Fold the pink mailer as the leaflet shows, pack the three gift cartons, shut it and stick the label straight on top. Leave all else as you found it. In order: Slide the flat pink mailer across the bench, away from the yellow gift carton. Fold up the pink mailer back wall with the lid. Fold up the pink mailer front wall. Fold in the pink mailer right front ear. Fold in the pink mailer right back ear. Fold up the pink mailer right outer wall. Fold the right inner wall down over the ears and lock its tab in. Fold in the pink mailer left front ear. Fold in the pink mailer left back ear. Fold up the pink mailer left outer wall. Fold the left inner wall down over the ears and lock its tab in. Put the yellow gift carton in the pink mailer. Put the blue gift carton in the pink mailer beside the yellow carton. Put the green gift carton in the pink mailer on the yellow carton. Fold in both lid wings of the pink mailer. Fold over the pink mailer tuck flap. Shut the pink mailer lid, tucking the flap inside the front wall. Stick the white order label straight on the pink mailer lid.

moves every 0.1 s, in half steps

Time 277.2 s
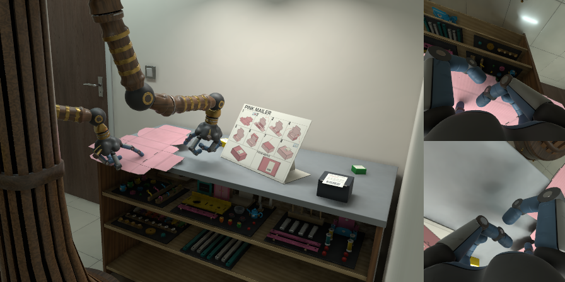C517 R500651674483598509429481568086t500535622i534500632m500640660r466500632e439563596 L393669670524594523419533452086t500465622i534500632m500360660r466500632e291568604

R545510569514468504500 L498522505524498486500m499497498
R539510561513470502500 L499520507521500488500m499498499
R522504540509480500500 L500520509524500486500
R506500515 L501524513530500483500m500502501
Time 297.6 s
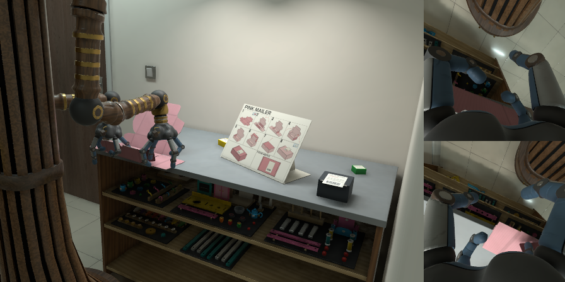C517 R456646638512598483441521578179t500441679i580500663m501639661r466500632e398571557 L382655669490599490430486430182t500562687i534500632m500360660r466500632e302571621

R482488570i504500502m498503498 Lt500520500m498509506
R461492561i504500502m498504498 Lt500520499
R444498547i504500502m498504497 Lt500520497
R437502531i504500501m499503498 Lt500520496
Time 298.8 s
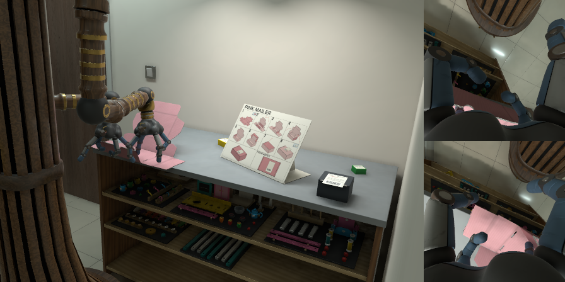C517 R439645651513598484441521578179t500441679i595500668m502639661r466500632e402571563 L382655669490599490430486430195t500636665i534500632m501359660r466500632e302571621

R559492495i504500501m493504498 Lt500516488m499510507
R578492479i504500501m493503498 Lt500513489m499510507
R576500460500498500500i504500501m499500500 Lt500507493m498510507
R585506471500488500500i504500501m503498501 Lt500502498
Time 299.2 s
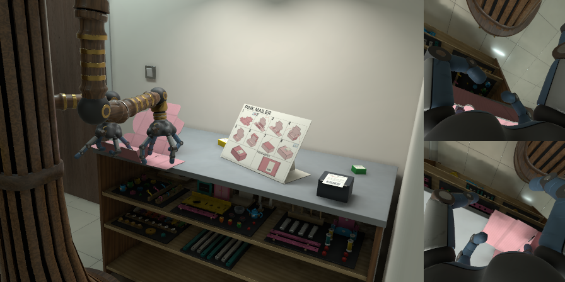C517 R456645645512598484439520577182t500441679i600500669m496642659r466500632e403571563 L382655669490599490430486430195t500650653i534500632m500360660r466500632e302571621

R600506506500476500500i504500500
R612504536500468500500i505500500 Lt500501499
R612504549499464498500i505500500m501500500 Lt500500499m500509507
R604504563501466497500 Lt500499500
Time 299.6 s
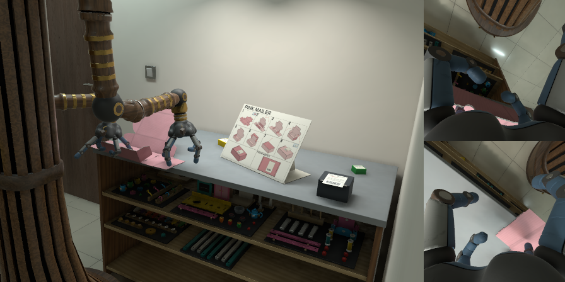C517 R480646653515598487422520559180t500441679i605500669m500640660r466500632e412571573 L382655669490599490430486430195t500650653i534500632m499360660r466500632e302571621

R591502577501470497500i504500500 Lt500499500m501509507
R580500590501474497500i504500500 Lt500503497m502510507
R573500599502476499500i504500500 Lt500504497
R546508603502476499500i504500500
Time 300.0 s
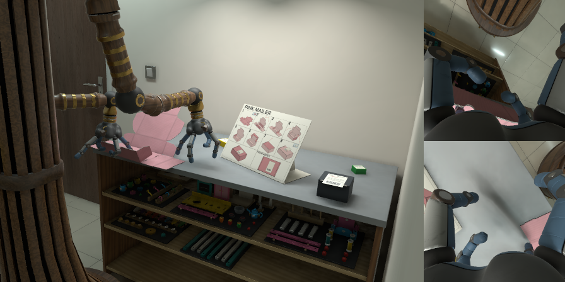C517 R498647673518598490412520542181t500441679i610500669m500641660r466500632e428567591 L382655669490599490430486430195t500651653i534500632m500360660r466500632e302571621

R507518604502478499500i504500500 Lt500502498
R469512563503490496500i504500500 Lt500499501
R444492502503506498500i504500500 Lm500508506
R428480453502518499500i504500499 Lt500499500
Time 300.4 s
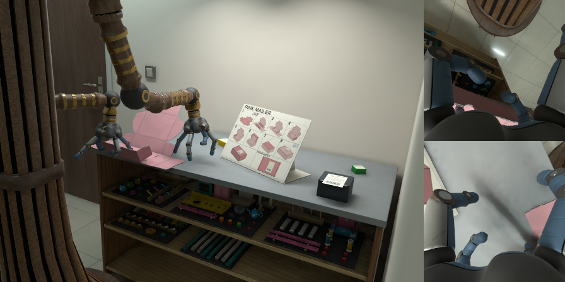C517 R492648681519598491411521540180t500441679i615500669m500640661r465500632e431564598 L382655669490599490430486430195t500650653i534500632m501360661r466500632e302571620

R420472435502530499500t500501500i505500499m501499500 Lt500499500m498506505
R411474440500538500500i505500499 Lt500498501
R401478454498542501500m502500500 Lt500494504m498507506
R396488478498542501500i504500499m502502499 Lt500493504m499509507
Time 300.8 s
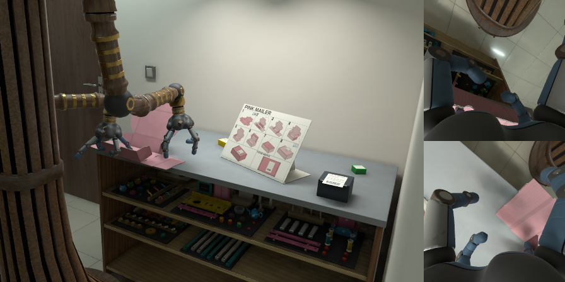C517 R472642669516598487426521564177t500441679i620500668m500638662r466500632e419569585 L382655669490599490430486430195t500646656i534500632m499358659r466500632e302571621

R398498498498542501500i504500499m501504498 Lt500495503m500510507
R409508514499540503500i504500499m500505497 Lt500497502
R427516525499538503500i504500499m499505496 Lm501510507
R453514522498526501500i504500499m498503497 Lt500499500m501510507
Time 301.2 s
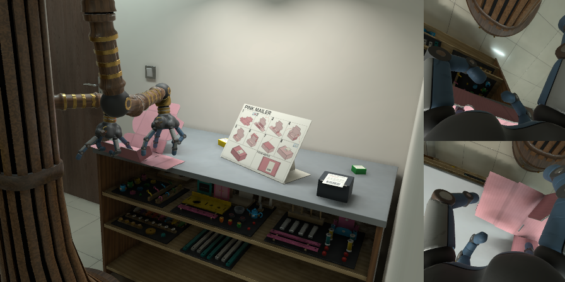C517 R453644673512598483448521583180t500442679i625500667m501641660r465500632e416570585 L382655669490599490430486430195t500642658i534500632m500360660r466500632e302571621

R480506509498510501500i504500499m498500499 Lm502510507
Ri504500499m498498501
Rt500501499i504500498m499498501
Ri504500498m499500500 Lm500509507
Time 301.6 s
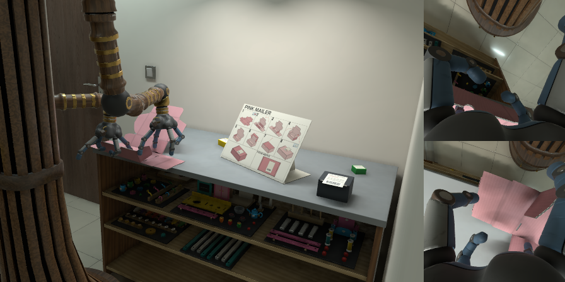C517 R452644673511598482450521584177t500442678i630500665m499638661r465500632e416569586 L382655669490599490430486430195t500641658i534500632m501360660r466500632e302571621

Ri504500498m501502499 Lm499509506
R522494490500488500500t500501500m502503498 Lm498509506
R555484476500470500500i504500498m502504498
R564488455501470502500i504500498m502503498 Lm497508506
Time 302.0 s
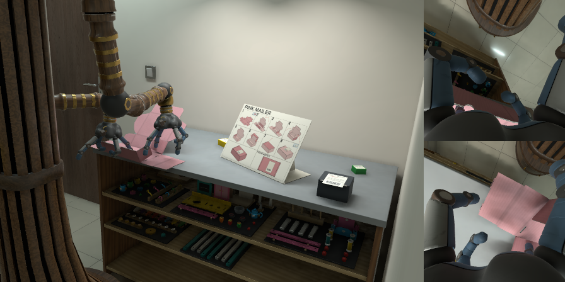C517 R460642670513598484438520576179t500443678i633500664m501642659r465500632e416570584 L382655669490599490430486430195t500641658i534500632m500360661r466500632e302571621

R551504435501484502500i504500498
R525516417503504501500i504500498m499499501 Lm498507505
R496524403505522502500i504500498m499498501
R468528398510532501500i504500498 Lm500507506
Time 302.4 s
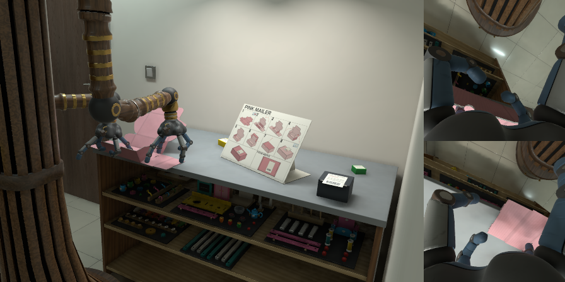C517 R463646650510599487443516581179t500443678i638500661m501641660r465500632e410571570 L382655669490599490430486430195t500641658i534500632m499360660r466500632e302571620

R450526402514538501500m499498501 Lm502507506
R438524409516542505500e416488403 Lm503507506
R432524415517544506500 Lm503509507
R426526420519544505500t500501499 Lm503510507
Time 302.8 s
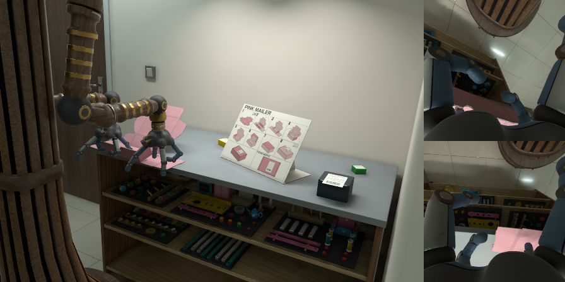C517 R448652631504600499472502596177t500443678i640500660m500640660r465500632e391569549 L381655669490599490430486430195t500641658i534500632m501358659r466500632e302571621

R421528425519546505500e420464402
R421540436522546506500e435458404 Lm501510507
R425556455527544503500e449454405 Lm499510507
R433572474533542498500e454456422 Lm498510507
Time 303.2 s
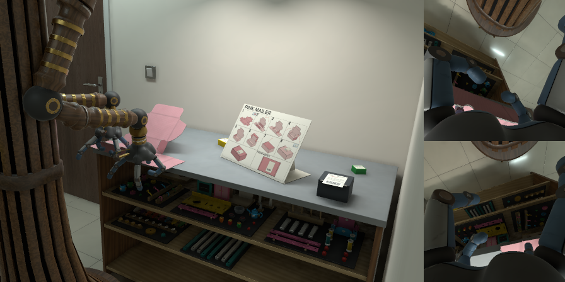C517 R431662619504599516508483598176t500444677i640500660m500640660r465500632e376560528 L382655669490599490430486430195t500641658i534500632m501359660r466500632e302571621

R439582493536538494500e467464441 Lm497510507
R444586506537534493500e485476460 Lm497510507
R446588514538534495500e489486481 Lm497510507
R456572515532528496500e492496498
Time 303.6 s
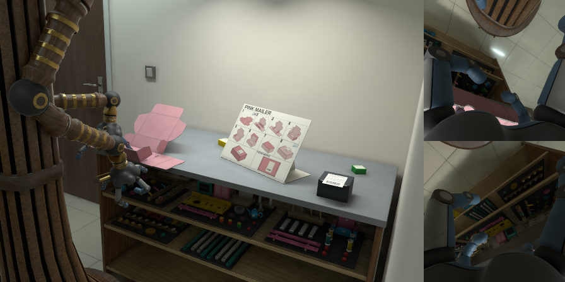C517 R419680621516590539532457584176t500444677i640500660m500640660r466500632e370554520 L382655669490599490430486430195t500641658i534500632m499359660r466500632e303571621

R478534510517512497500e498500501 Lm499510507
R496508505 Lm501510507
Lm502510507
Lm503510507
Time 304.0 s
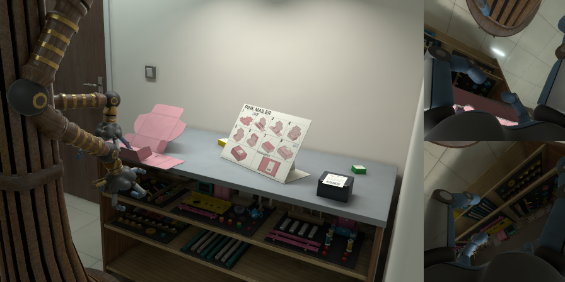C517 R418682622518588543534453581176t500444677i640500660m500640660r465500632e370554520 L382655669490599490430486430195t500641658i534500632m500359660r466500632e303571621

Lm503510507
R499502503500500500500
R500504504
Lm501510507
Lm500510507
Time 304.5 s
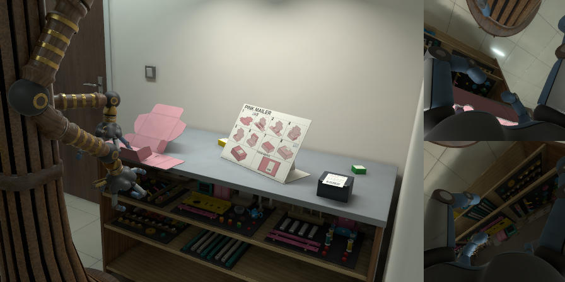C517 R418683622518588543534453581176t500444677i640500660m500640660r465500632e370554520 L382655669490599490430486430195t500641658i534500632m501359660r466500632e303571621

Lm498510507
Lm497510507
R503500505 Lm497510507
R517502527 Lm497510507
R533504555
R542504571 Lm499510507
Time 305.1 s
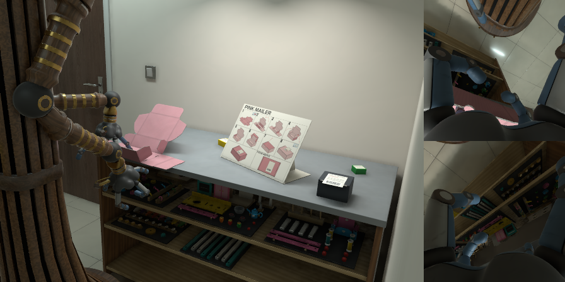C517 R421683628518588544534453581176t500444677i640500660m500640660r465500632e373557524 L382655669490599490430486430195t500641658i534500632m499359660r466500632e303571621

R541500569 Lm500510507
R526478543498500501500 Lm502510507
R509452516495500503500 Lm503510507
R494436497490498503500m501502498 Lm504510507
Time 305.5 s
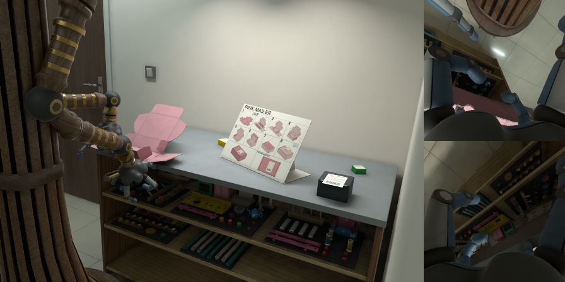C517 R427678637517589542535455582174t500444677i640500660m500637663r465500632e376560529 L382655669490599490430486430195t500641658i534500632m500360660r466500632e302571621

R489430492485496506500m501504497e495490480
R496428500481490506500e516502488
R513428511478480505500m500505496e535514506 Lm501510507
R541434520475460505500m500505496e560528530 Lm499510507
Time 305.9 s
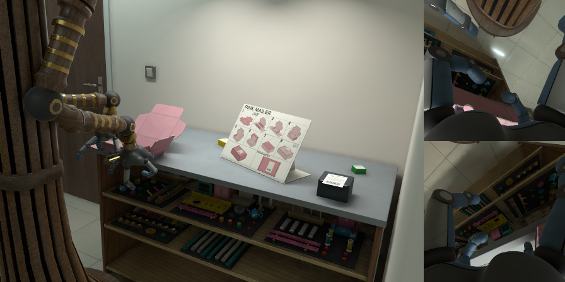C517 R426663636511595530529468590175t500444677i640500660m500639662r465500632e379560527 L382655669490599490431486429195t500641658i534500632m502359660r466500632e303572621

R568442528474440503500e580536554 Lm498510507
R581454537480432497500 Lm497510507
R582466544487432489500m501503498 Lm496510507
R578476550492432482500 Lm497510507
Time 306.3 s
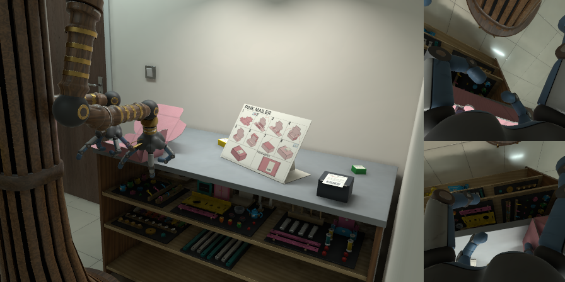C517 R443653642502598518482482597176t500444677i640500660m500640660r465500632e395567538 L382655669490599490430486430195t500641658i534500632m499360660r466500632e303571621

R569480558494434478500m502503498 Lm498510507
R538486556496446481500 Lm500510507
R506492552498464488500m501502499 Lm502510507
R493498533499482494500m501501499 Lm503510507
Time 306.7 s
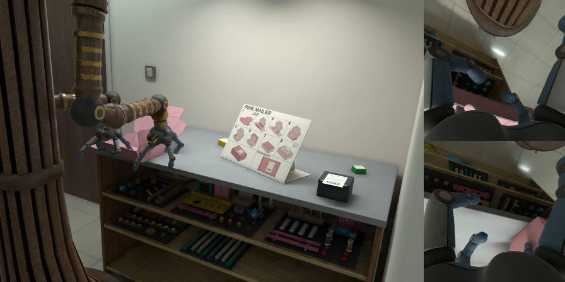C517 R453650653507598517444490582175t500444677i640500660m501639662r465500632e402570548 L382655669490599490430486430195t500641658i534500632m499360660r466500632e302571621

Rm500501499 Lm505510507
Rm499501499 Lm505510507
hold
Rm498502498 Lm503510507
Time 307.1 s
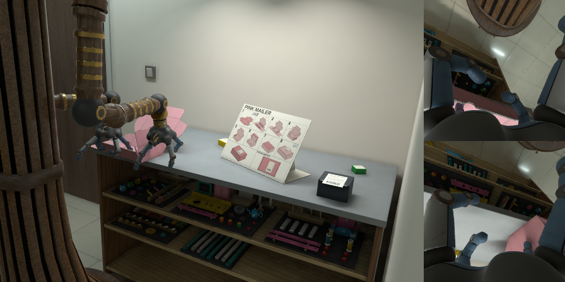C517 R452649655507598518442489581173t500444677i640500660m500636663r465500632e403570549 L382655669490599490431486429195t500641658i534500632m502359660r466500632e302571621

Lm501510507
Rm499503497 Lm499510507
R501504502m501505496 Lm497510507
R530506492503490494500t500499501m502505497 Lm496510507
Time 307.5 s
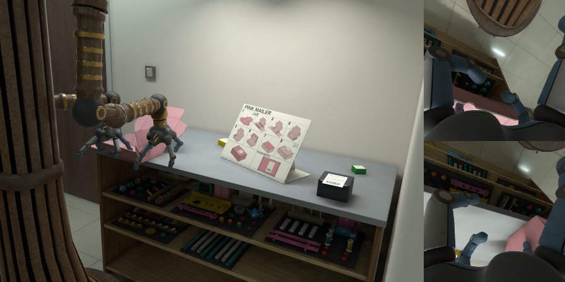C517 R452649655507598518442489581172t500444677i640500660m499636663r465500632e403570549 L382655669490599490431486429195t500641658i534500632m501359660r466500632e302571621

R562508484508480489500m503504497 L493524492m495510507
R577508478510478485500m503504498 L494512494484500516500
R580504478512478484500m503504498 L497500495490500510500
R577500478514476483500m500503498 L498486497494498506500m499510507
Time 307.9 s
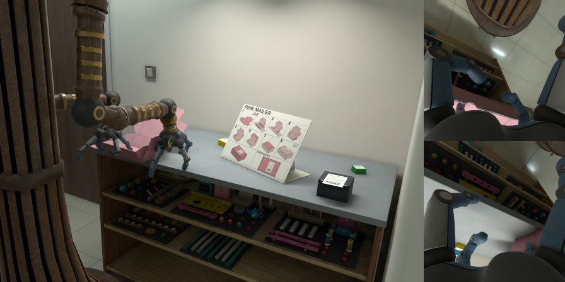C517 R468651651513595527429490569179t500443678i640500660m502642660r465500632e403570546 L382654669490599490430486430195t500641658i534500632m497361661r466500632e302571620

R572498478512478484500m498499500 L499472498498498501500m502508506
R545498482508488489500m498498501 L497454504504498495500m505501501
R514498492503496494500t500501499 L496438509509496492500m503494496
Rm499500500 L493432513511496491500m501492494
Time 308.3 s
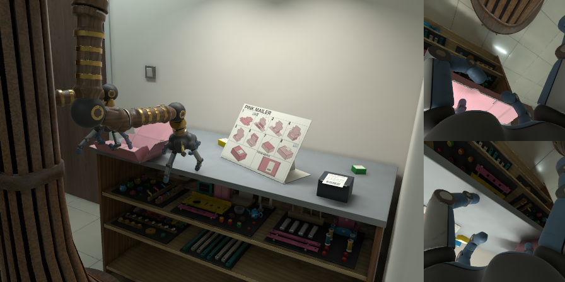C517 R479651649517593534421492560178t500443678i640500660m501641660r465500632e403569544 L382645670494600494431492428195t500641658i534500632m501367665r466500632e299571617

R497498499 L492434514512496489500
L493458508
L497484504
L500498500502500499500
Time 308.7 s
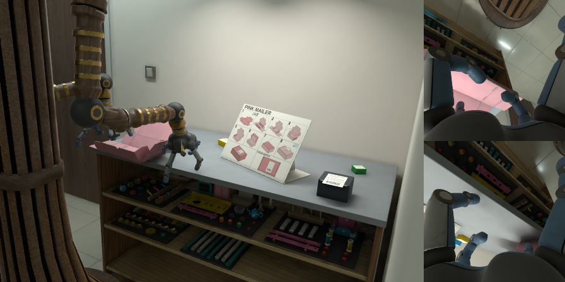C517 R479650648517592534421493561177t500444677i640500660m500641660r465500632e403569544 L382635672500600499432499427195t500641658i534500632m500360661r466500632e296571614

hold
hold
hold
L497500499
R496498497 L496502500
